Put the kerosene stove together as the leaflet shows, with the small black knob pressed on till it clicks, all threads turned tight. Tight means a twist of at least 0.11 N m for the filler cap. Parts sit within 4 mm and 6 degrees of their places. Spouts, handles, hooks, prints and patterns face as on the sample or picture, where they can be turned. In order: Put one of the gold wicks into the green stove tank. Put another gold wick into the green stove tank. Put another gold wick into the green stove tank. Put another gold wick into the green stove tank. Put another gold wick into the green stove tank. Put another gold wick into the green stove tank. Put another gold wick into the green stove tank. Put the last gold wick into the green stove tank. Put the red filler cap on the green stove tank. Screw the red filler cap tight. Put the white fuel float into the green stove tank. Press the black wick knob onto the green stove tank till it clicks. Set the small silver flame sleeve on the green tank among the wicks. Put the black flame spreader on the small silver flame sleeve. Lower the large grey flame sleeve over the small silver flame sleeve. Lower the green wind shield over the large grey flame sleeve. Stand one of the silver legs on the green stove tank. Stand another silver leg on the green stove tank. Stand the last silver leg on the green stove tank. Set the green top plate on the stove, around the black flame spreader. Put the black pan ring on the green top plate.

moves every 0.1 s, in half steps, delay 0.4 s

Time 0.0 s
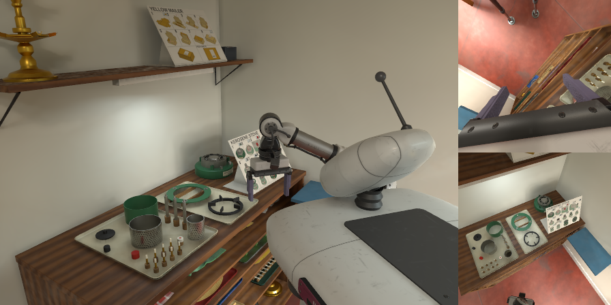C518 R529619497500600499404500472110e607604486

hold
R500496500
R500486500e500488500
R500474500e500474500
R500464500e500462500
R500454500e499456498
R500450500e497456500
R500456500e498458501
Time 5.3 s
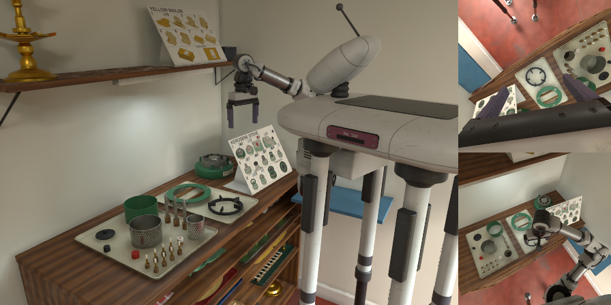C518 R512579578500600499421500438110e589564592

B545462528
B543464526
B540467525
B538469524
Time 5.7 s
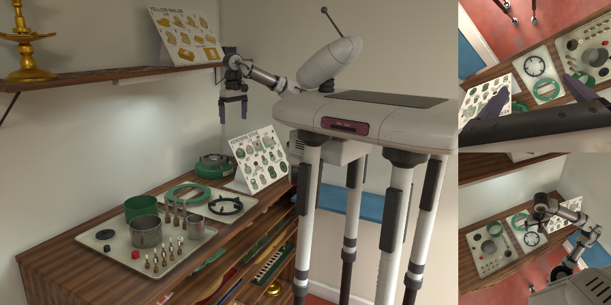C518 R502579596500600499428500431110e578564619

B535472522
B531474520
B527477517
B524480515
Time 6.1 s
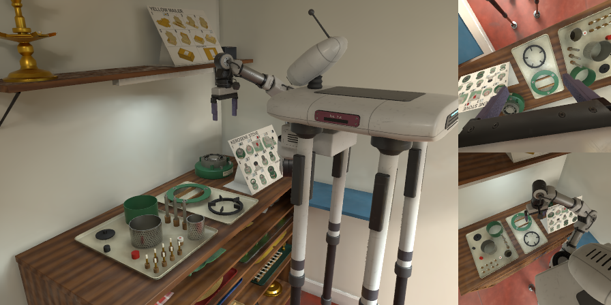C518 R494579612500600499433500426110e566564640

B520483513
B516486511
B513489508
B509492505
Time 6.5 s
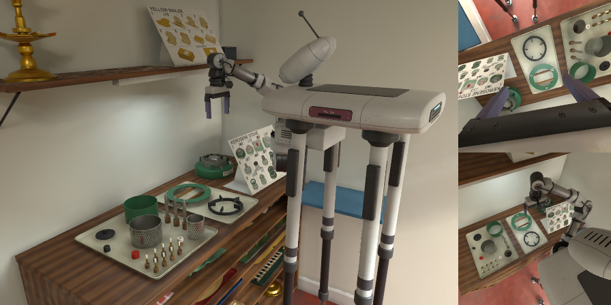C518 R486579622500600499438500422110e557564656

hold
hold
hold
hold
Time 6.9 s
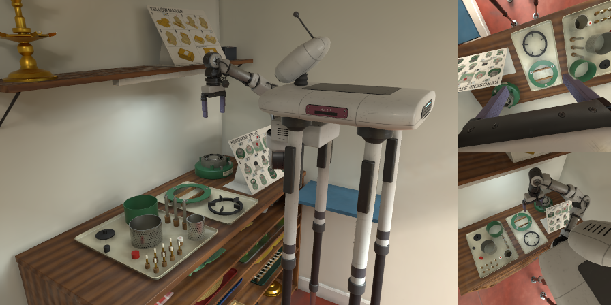C518 R482579627500600499440500420110e551564664

hold
R493516483500500500460
R486530459500498500460
R476546439500496500460
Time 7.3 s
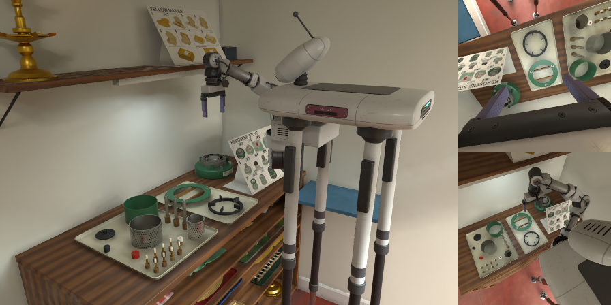C518 R482579627500600500440500420110e551564665

R469558426e442514503
R467564420500498500500e428520502
R467564420498496501460e416528502
R468562419498496501460e415526494
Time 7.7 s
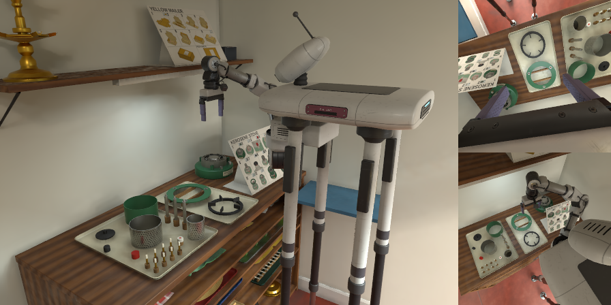C518 R480583622500600500441500419110e549564665

R467564417498496501460e407532488
R467564417500496500464e413524480
R468564419e411526474
R468564419498498501500e410532470
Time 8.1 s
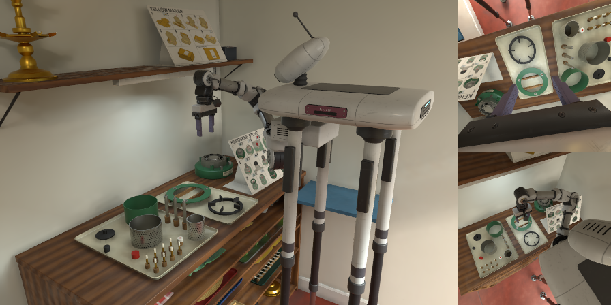C518 R473597605500600500443500418063e534568665

R468564419498496501500e419524462
R467564420e418530455
R467562420498498501500e415542452
R467562417498496501500e423534445
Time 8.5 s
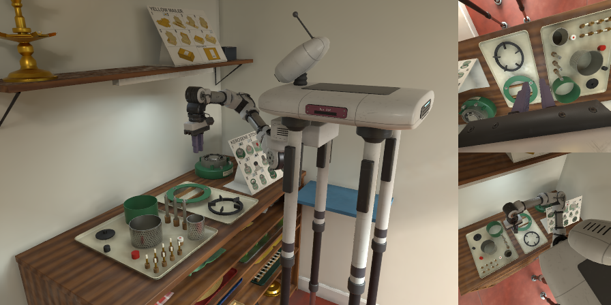C518 R465611587501600500444501417020e514573661

R467564417
R468562419498498501500
R467562420498496501500
R465562421
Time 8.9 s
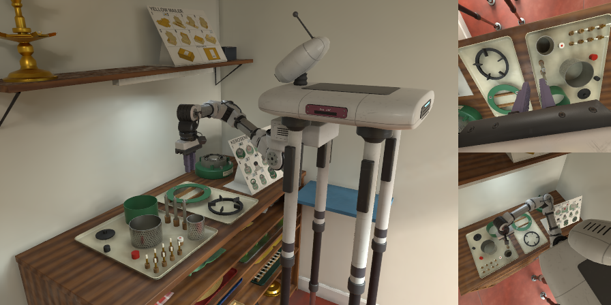C518 R458625569501600500446500416020e495581651

R465564421500498503500
R465566421500496503500
R468568424
R470570433500498500500
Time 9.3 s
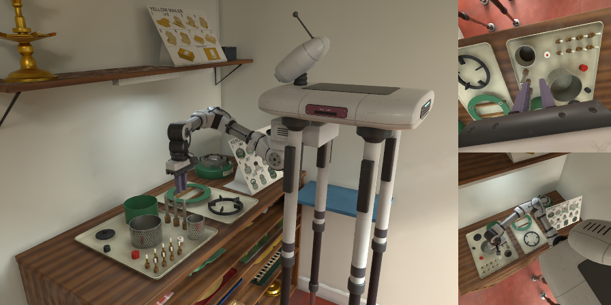C518 R451639551501600500449500414020e481585638

R475570445500498500500
R482560465498498501500
R492546485498498501500
R497524497
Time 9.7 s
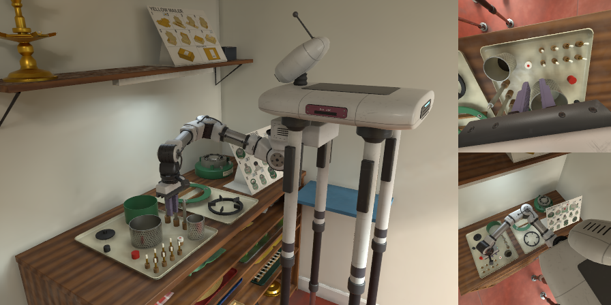C518 R444654534500600500450500413020e471592622

hold
hold
hold
hold
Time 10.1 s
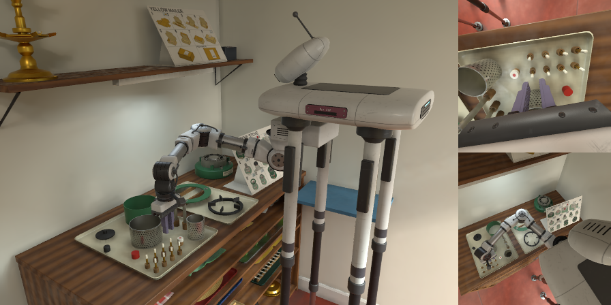C518 R441666528500600500452500413020e466599613

R503520503
R505542506
R505546506
R504538502499500498500
R502522499
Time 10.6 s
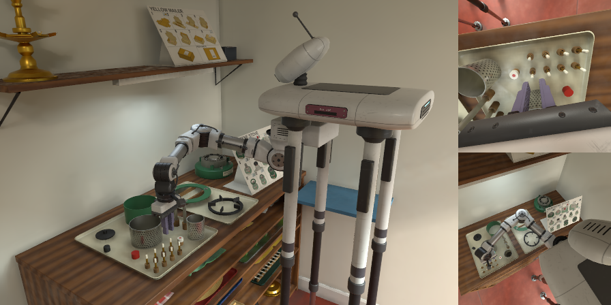C518 R441667528500600500451500413020e466599613

hold
hold
hold
R500500500500500500480
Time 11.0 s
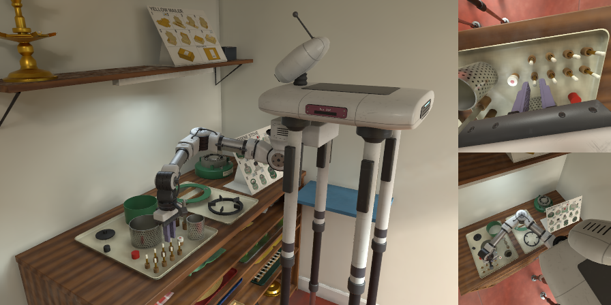C518 R442675529501600499451500413020e466604614

hold
hold
hold
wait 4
R500486500
